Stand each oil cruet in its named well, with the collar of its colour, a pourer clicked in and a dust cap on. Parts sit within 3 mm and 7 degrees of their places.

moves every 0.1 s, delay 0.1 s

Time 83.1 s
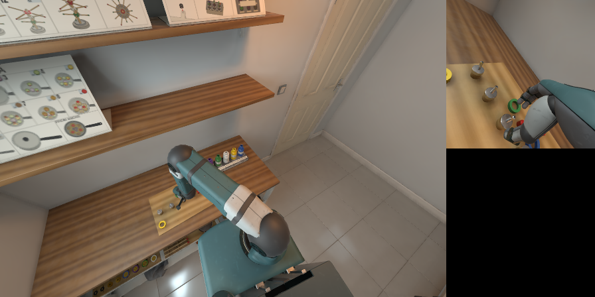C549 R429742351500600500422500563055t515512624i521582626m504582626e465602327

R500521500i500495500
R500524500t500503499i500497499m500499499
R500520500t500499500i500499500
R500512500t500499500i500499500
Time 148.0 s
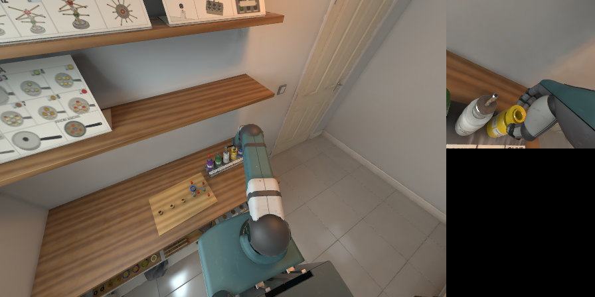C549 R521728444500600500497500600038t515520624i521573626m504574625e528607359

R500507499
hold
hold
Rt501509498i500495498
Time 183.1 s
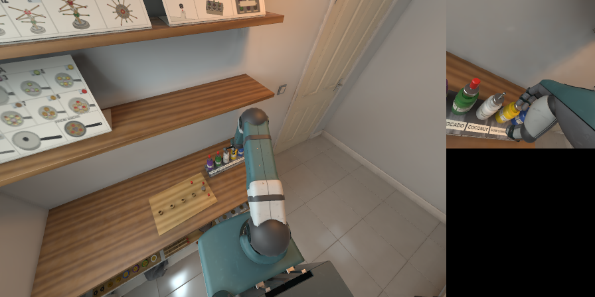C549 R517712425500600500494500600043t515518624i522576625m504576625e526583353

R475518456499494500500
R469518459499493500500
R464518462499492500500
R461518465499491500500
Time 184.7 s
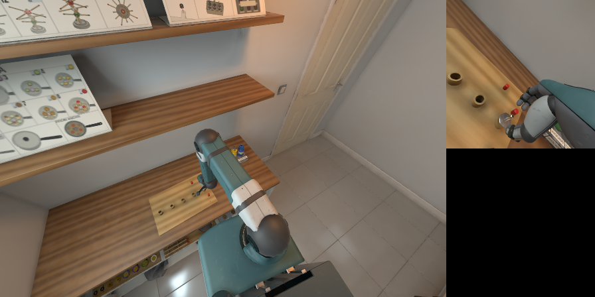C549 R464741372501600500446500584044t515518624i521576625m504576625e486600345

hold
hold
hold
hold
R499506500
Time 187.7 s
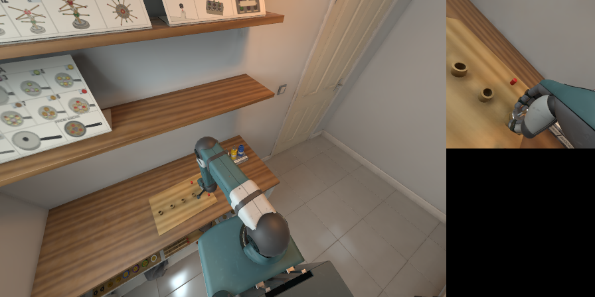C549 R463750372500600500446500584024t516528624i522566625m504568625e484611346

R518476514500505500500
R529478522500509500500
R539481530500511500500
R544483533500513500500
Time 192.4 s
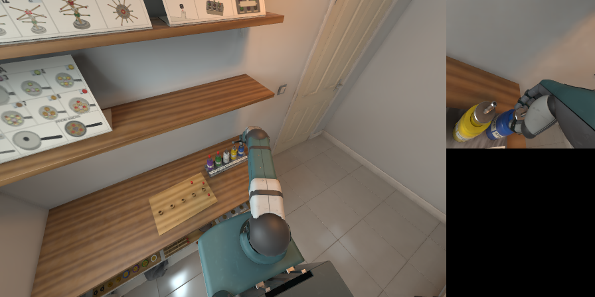C549 R536725453500600501506499600022t515528624i521563624m505567625e535613360

R501503499
R501499499
R501498499
hold
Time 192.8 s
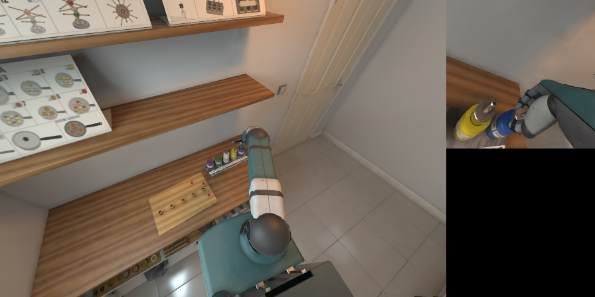C549 R537725452500600500506500600022t515528624i521563624m504568626e535612359

hold
hold
R500501501t502526491m500489496
R500503500t503527490i499486495m500488495
R500506500
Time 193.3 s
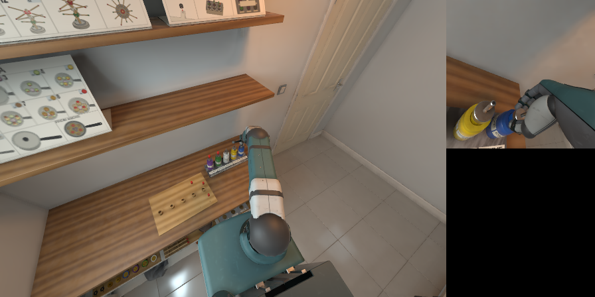C549 R537725452500600500506500600022t515528624i521563624m504568626e535612359

R500509499m501488495
R500510499
R500511499
hold
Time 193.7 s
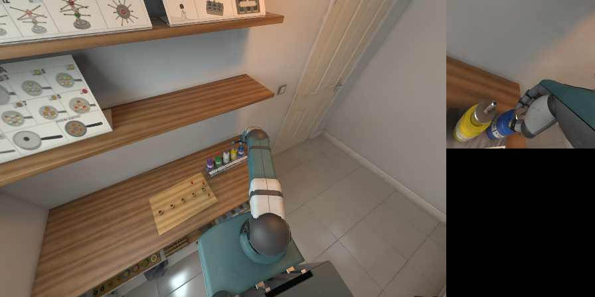C549 R536726453500600501506499600022t516529624i520564624m504567625e535613360

R501503500t500512496i501494499m500493499
R501495498t501511495i501492498m500497500
R501490498
R500491500t501514494i499488496m500495499
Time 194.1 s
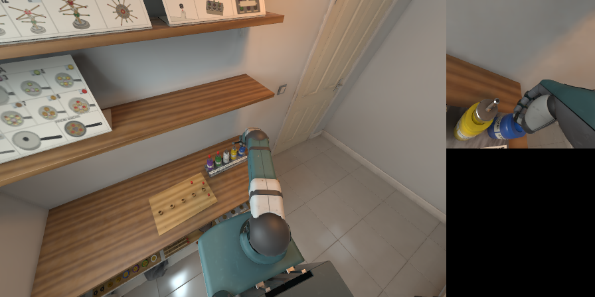C549 R537727452500600500506500600000t517545619i521555622m505557622e535614359

hold
Rt501514494i499487495m500496499
Rt501513495i500487495m500496500
Rt499489505i501503502m499505503
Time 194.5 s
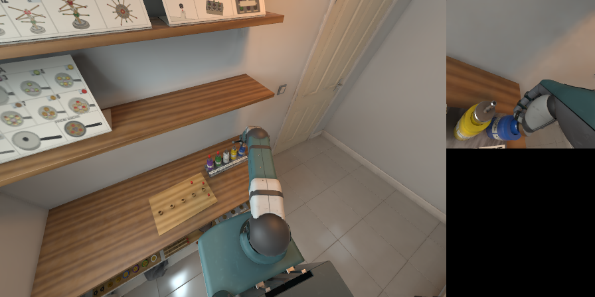C549 R536725452500600500506500600000t516547620i520555623m505554622e535611359

hold
Rm499506503
Rt499494501m500502501
Ri500501500
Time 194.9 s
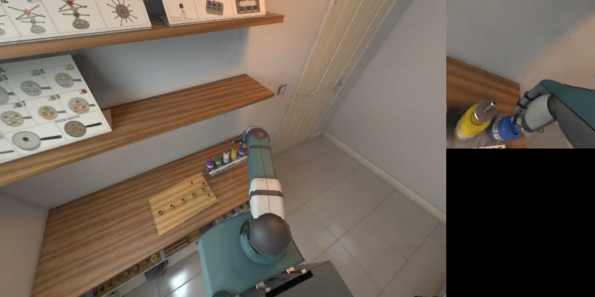C549 R536725452500600500506500600006t516537624i521557625m504558625e535611359

Rt499492500i500506500m500504500
Rt500481500i500518500m500516500
Rt500483500i500517500m500516500
Rt500489500m500512500
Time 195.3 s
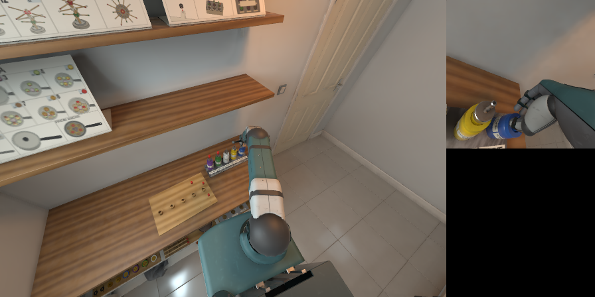C549 R536725452500600500506500600021t515528624i521564625m504564626e535611359

hold
hold
hold
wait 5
R501498501t500513500i500488500m500488500
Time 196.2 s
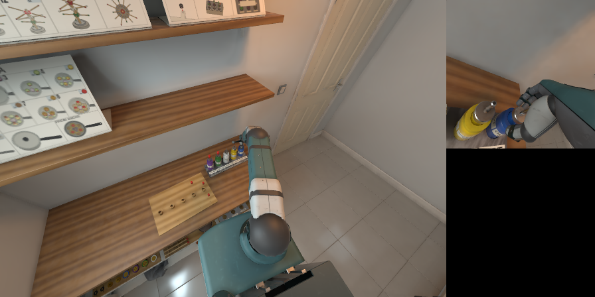C549 R536725452500600500506500600044t515517624i521576625m504576626e535611359

R503496502m500487500
Rt500513500i500488500m500488500
Rt501503499i500499499m500500499
R500499500t501510497i499496498m501499498
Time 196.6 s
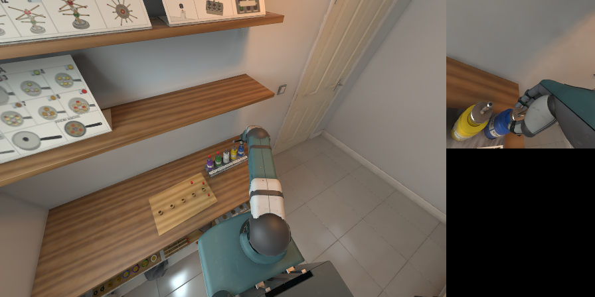C549 R537724453500600500506500600026t515525625i521566626m504566627e535611359

Rt502517494i499492497m501496497
Rt501517495i499490497
Rt501517495i500488497m500493498
hold
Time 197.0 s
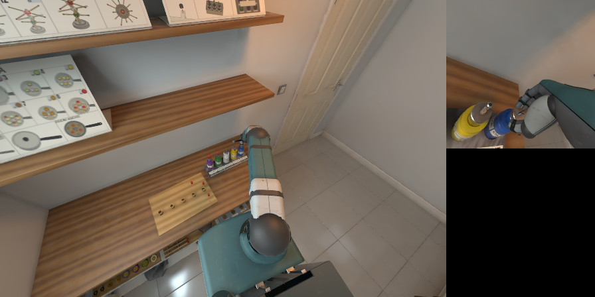C549 R537724453500600500506500600025t516528624i521567625m504568625e535611359

hold
R500502500t502525492i499483495m500490497
R500504500t502528490i499481494m501489496
R501505500t503529489i499480493m501488496
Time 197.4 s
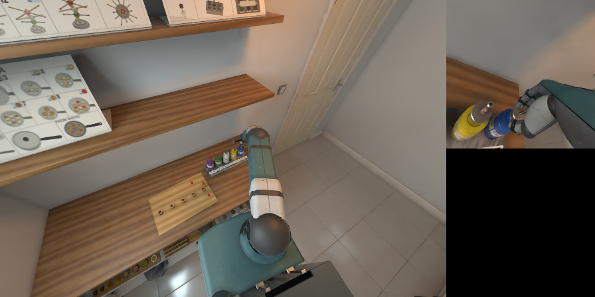C549 R537724453500600500506500600024t515528624i522566625m504567625e535611359

R501505500t503530489
R500507499i498481493
R500509499
R500510499
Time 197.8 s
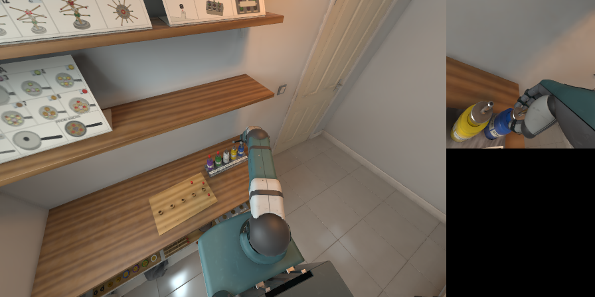C549 R537725454500600501506499600023t515528624i522565625m504566625e536613360

R500511499
hold
hold
hold
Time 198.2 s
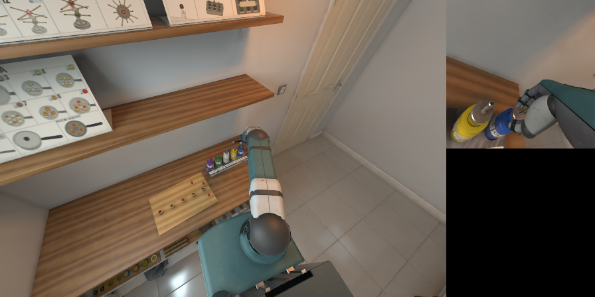C549 R537725454500600501506499600023t515527624i522565625m504566625e536613360

hold
R501504499
R501500499
R501499499
hold
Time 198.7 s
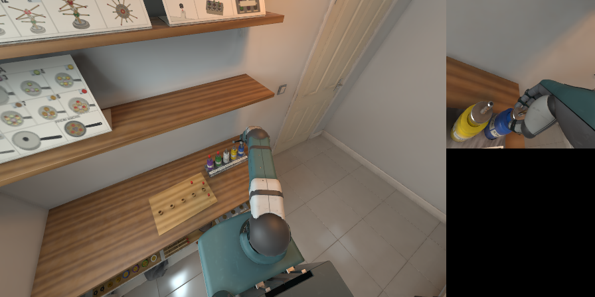C549 R537725453500600500506500600023t515527624i522565625m504566625e536612359

hold
hold
Rt502524492i499486496m500492497
R500499500t501508498i499495499m500497499
Rt500499500i500501500m500501500
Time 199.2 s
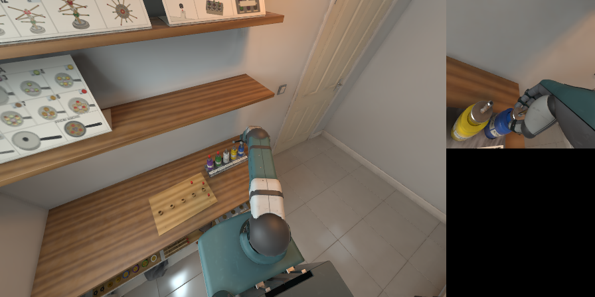C549 R537725453500600500506500600024t515527624i522565625m504566625e536612359

R500499500t500497500i500503500m500503500
Rt500496500i500505500m500505500
Rt500495500i500506500m500505500
Rt500497500i499503500m500503500
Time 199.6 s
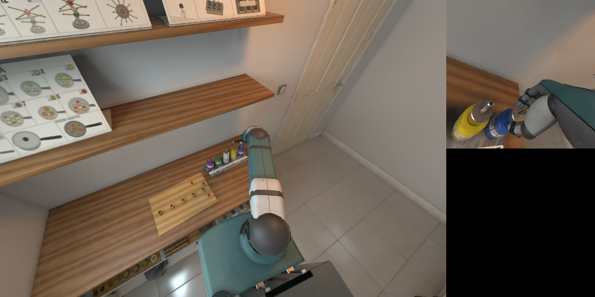C549 R537724453500600500506500600032t515523624i522570625m504570625e536612359

R500499500t500495500i499505500m500505500
R500492500
R500483500i500503500
R500471499
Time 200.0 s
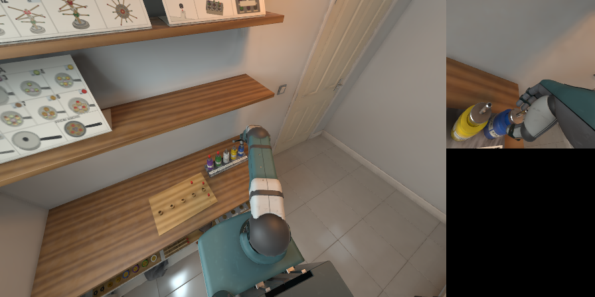C549 R537722453500600500506500600042t515518624i521575625m504576626e536610359

R498465495
R493471483
R488484470499499500500
R483498459499497500500
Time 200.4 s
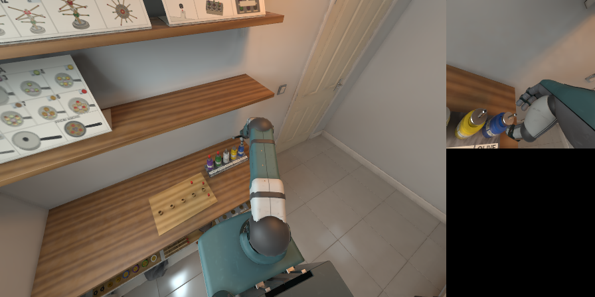C549 R535710448500600501505499600043t515518624i521576625m504576626e535597357

R479507453499496500500
R476513452499496500500
R472515455500495500500
R467516459500494500500
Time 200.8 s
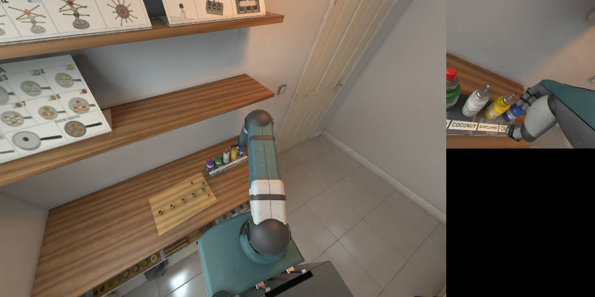C549 R526713428500600500500500600043t515518624i521576625m504576626e531586354

R462515463499493500500
R458516466499491500500
R455516469499490500500
R454516472499490500500
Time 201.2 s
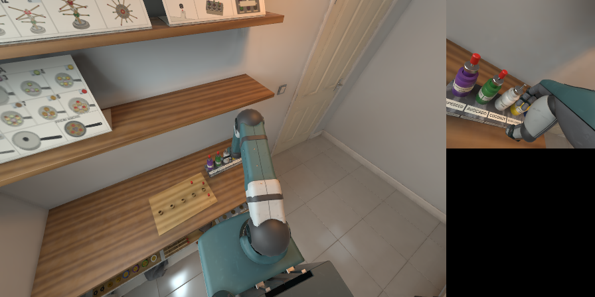C549 R510720413500600500488500599043t515518624i521576625m504576626e523584353

R453515473500490501500
R452515473500490501500
R452515473500489500500
R452515473500489500500
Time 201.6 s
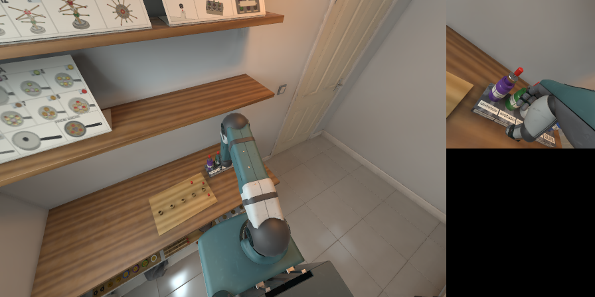C549 R491726402500600500473500596043t515518624i521576625m504576626e510588352

R452516473500489500500
R453519473500489500500
R456523475500489500500
R463531479500491500500
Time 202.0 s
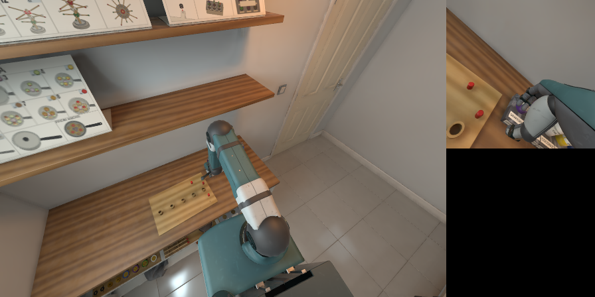C549 R472734391500600500457500590043t515518624i521576625m504576626e497594350

R471536484500494501500
R483532490500497501500
R493522495
R498511498500499500500
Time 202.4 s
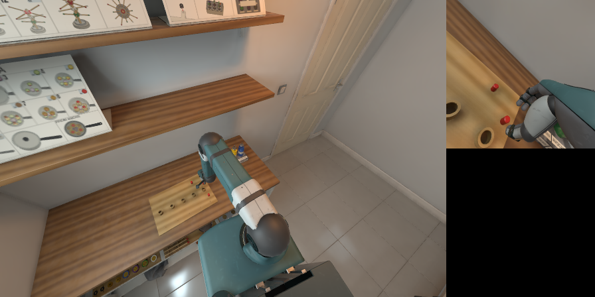C549 R462747385500600500450500587043t515518624i521576625m504576626e488607348

hold
hold
R500500500
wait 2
R500504500t500506500i500495500m500494500
R500509500
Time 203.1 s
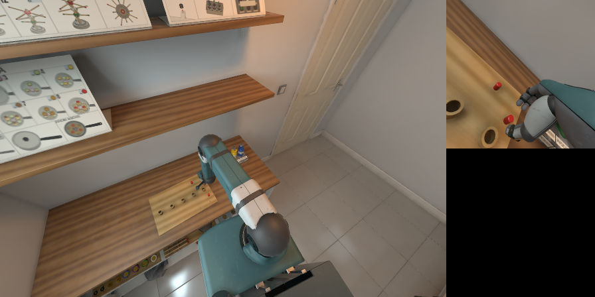C549 R462749385500600500450500586043t515518624i521576625m504576626e488610348

R500514500t500506500i500495500m500494500
R500516500t500505500i500495500m500496500
R500513500t500504499i500498499m500498499
R500508500t501513497i500492498m500495498
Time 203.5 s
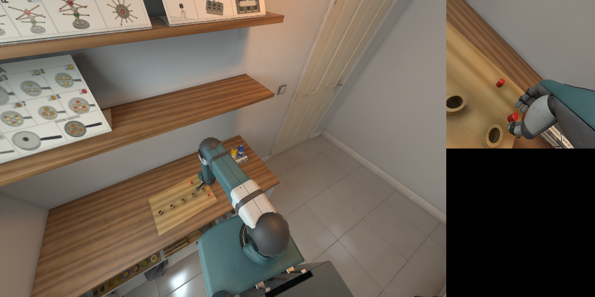C549 R462754385500600500450500586030t515524624i521570625m504569626e488615348

R500504500t500505499i500497499m500498499
Rt501511497i500493499m500496499
Rt500494501i500504501m500502501
Rt499493502i500504502m500502501
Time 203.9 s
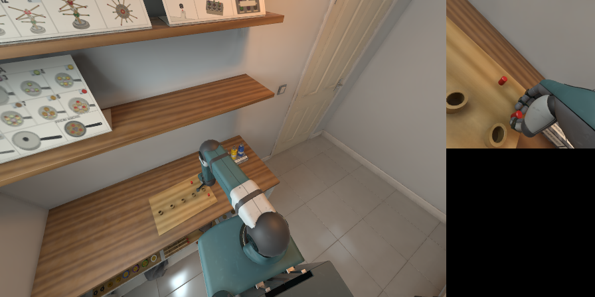C549 R461757385500600500450500586016t516533623i521564624m504566624e488617348

hold
Rt500502501i500497500m500496500
Rt500505500i500494500m500496500
Rt500506500i500494500m500496500
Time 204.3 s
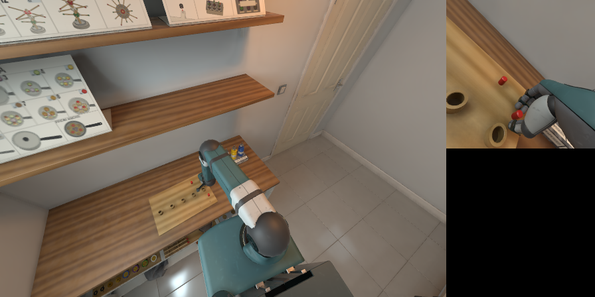C549 R461757385500600500450500586024t515528624i521567626m504566625e488617348

Rt500505500i500495500m500496500
Rt500504500i500494500m500496500
Rt500504500i500494500m500496500
Rt499500500i500494500m500495500
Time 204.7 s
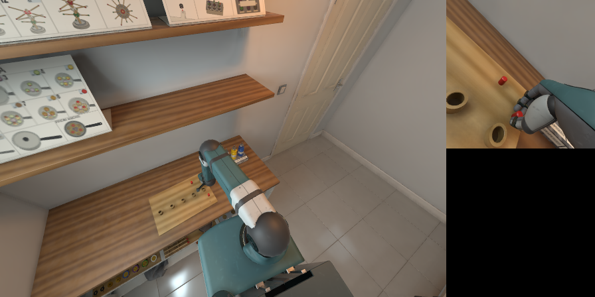C549 R461757385500600500450500586011t515534624i521560626m504561625e488617348

Rt500503499i500498499m500499500
Rt501508497i500497498m500499499
Rt501513495i499495497m500499498
Rt501512496m500497498
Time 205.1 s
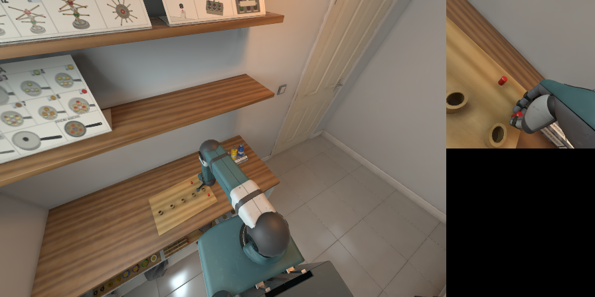C549 R461757385500600500450500586008t515535624i521556625m504560625e487617348

Ri499494498m500495498
Rt500506498i500498499m501493497
Rt499503499i500497499
hold
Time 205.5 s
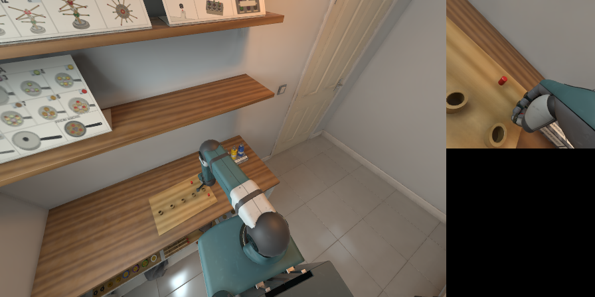C549 R461757385500600500450500586001t517541622i520553624m504560625e488617348

R500499500t499504499m500495498
R500493500
R502485501t500506498m500500501
R510477506500503500500m500501501
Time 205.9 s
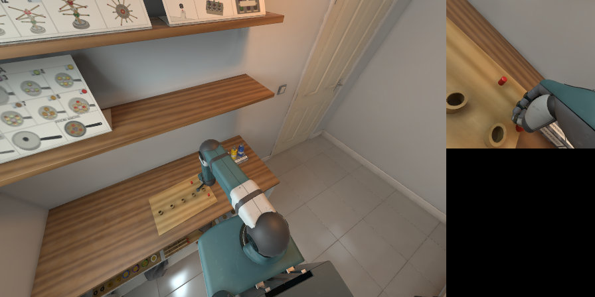C549 R462755385500600500450500586000t516541622i521552623m504555623e488616348

R514478509500504500500t500499502i500500502m500499502
R509488506m500498501
Rt500500502i500498501m500497501
R500500500t500503500m500496500
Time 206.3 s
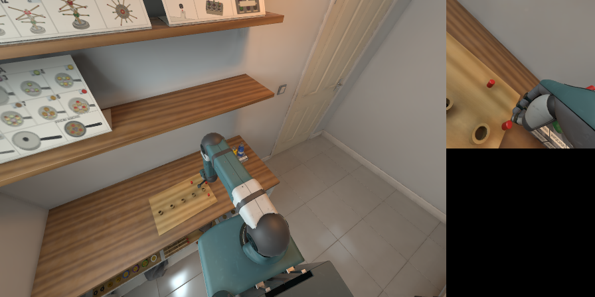C549 R465748387500600500453500588000t515540624i521553626m504555625e490609349

Rt500502499i500498499m499500500
Rt500499500i500500499m500503500
Rt500492500i500507500m500509500
Rt500487500i500515501m500512500
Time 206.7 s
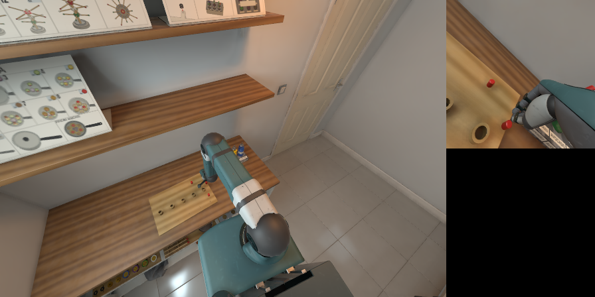C549 R465748387500600500453500588000t515540624i521552625m504554625e490609349

Rt500488500i500514500m500511500
Rt500492500
hold
hold
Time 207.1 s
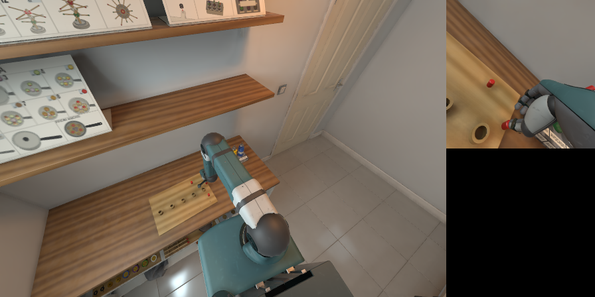C549 R465748387500600500453500588024t515528624i521566625m504567625e490609349

hold
R502500498
R505500496
R505502496
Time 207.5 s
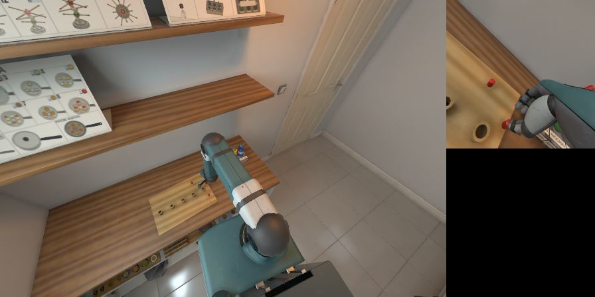C549 R466748387500600500453500588026t515527624i521567625m504567625e490608349

R503504497
R502504498
hold
R500500500
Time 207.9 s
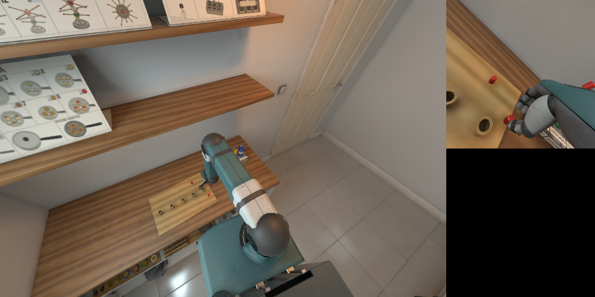C549 R467749385500600500453500588026t515527624i521567625m504567625e491609349

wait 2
R500504500
R500509500500501500500
R500514500
R500516500
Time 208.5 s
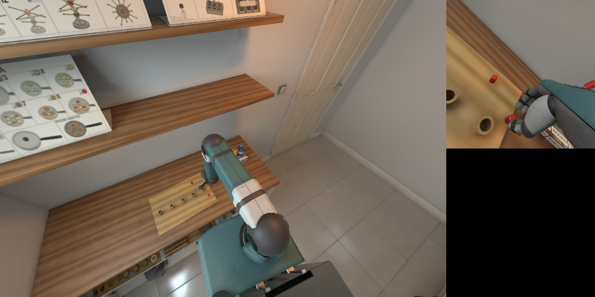C549 R467751386500600500453500588026t515527624i521567625m504567625e491611349

R500513500500500500500
R501508500
R501504500
hold
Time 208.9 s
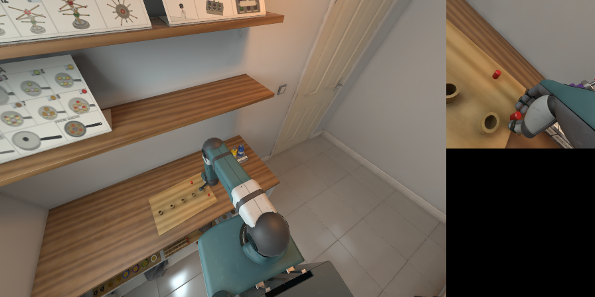C549 R467756386500600500453500588026t515527624i521567625m504567625e491616349

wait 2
Rt500506500i500496500m500495500
hold
Rt500506500i500496500m500495500
Rt500505500i500496500m500495500
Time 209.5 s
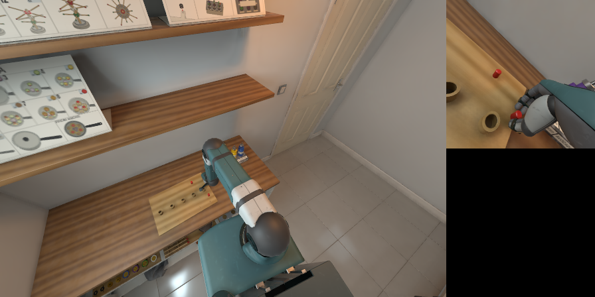C549 R467757386500600500453500588019t515531625i521565625m504564625e491617350

Rt500505500i500496500m500495500
Rt500505500i500495500m500495500
Rt500500499i500495500m500495500
Rt500504498i500498499m500499499
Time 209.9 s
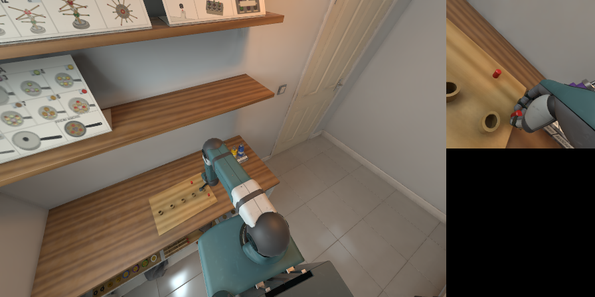C549 R467757386500600500453500588010t515535625i521561626m504559626e491617350

Rt501509497i500497498m500499499
Rt501514496i500495498m500499499
Ri500494498m500497498
Rt501509497
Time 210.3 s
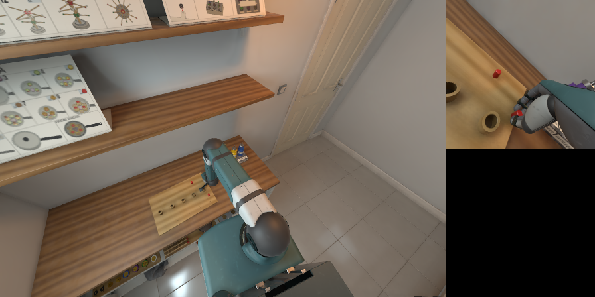C549 R467757386500600500453500588008t515537624i521560625m504558625e491617350

Rt501506498i499495498
Rm501497499
hold
R500496500
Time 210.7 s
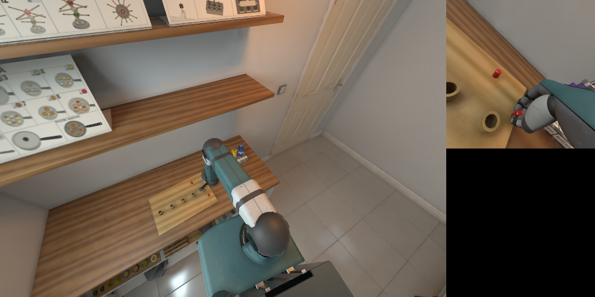C549 R467757386500600500453500588008t515536624i521560625m504558625e491617350

R500488500
R506478504500502500500
R517471512500505500500
R527468520500507500500
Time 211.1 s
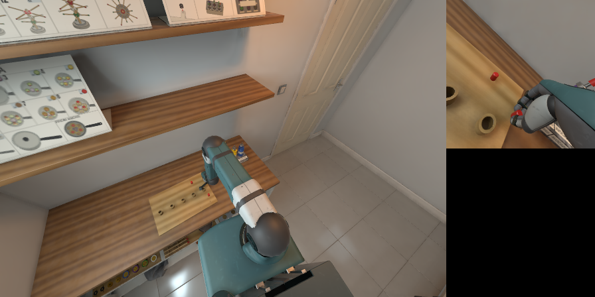C549 R468752386500600500454500589008t516536624i521560625m504558625e492612350

R534467524500509500500
R538467526500509500500t500509498i500494499
R539468527500510500500t500510497i500494498
R539469527500510500500t501511497i500493498
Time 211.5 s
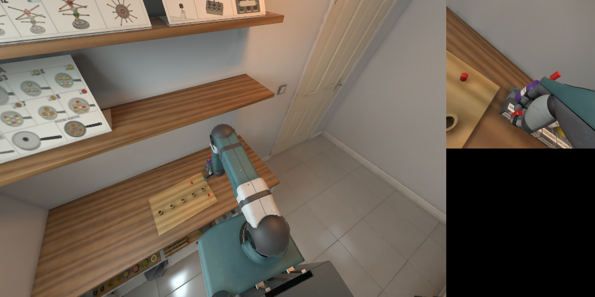C549 R481738395500600500465499594008t516536624i521560625m504558625e501599352

R540469528500509499500m500496498
R539468529499508499500
R536468531500508500500
R531468535500507500500
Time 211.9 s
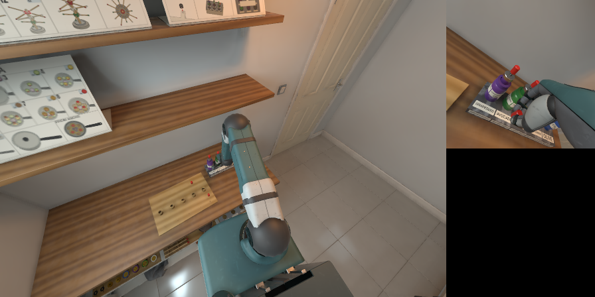C549 R497724407500600500478500598007t515537624i521560625m504558625e513588353

R524469540500506500500
R513472543
R503476544
R497485537500500500500
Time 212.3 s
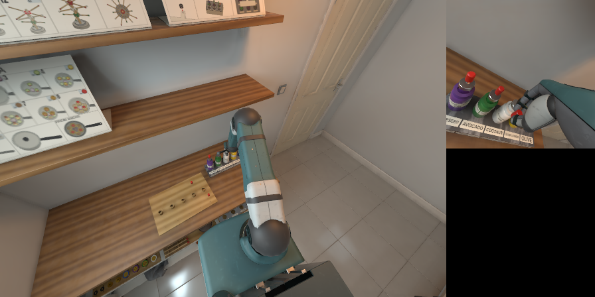C549 R506711424500600500487500599007t515537624i521560625m504558625e520582352

R497497523
R499503512
R500503505
hold
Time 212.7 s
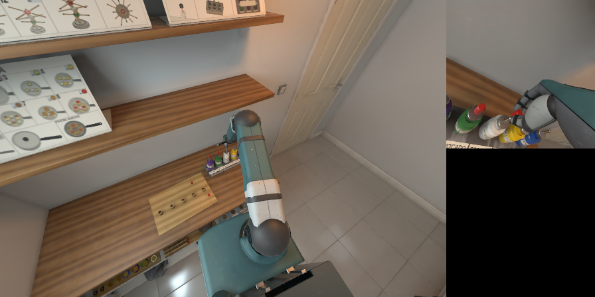C549 R506708435500600500487500599007t515537624i521560625m504558625e520586353

hold
hold
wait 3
R500503499
R501506498
